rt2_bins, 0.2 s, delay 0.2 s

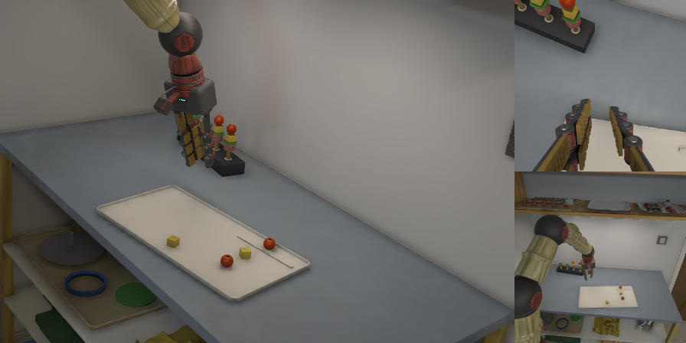R 681 43 98, 28 11 -95, 53 -85 5, 27. Base. Camera 121 -1260 691, 43 81 -40, 90 -42 12

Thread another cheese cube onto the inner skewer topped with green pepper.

0 126 90 124 132 125 102 203 128 128 128
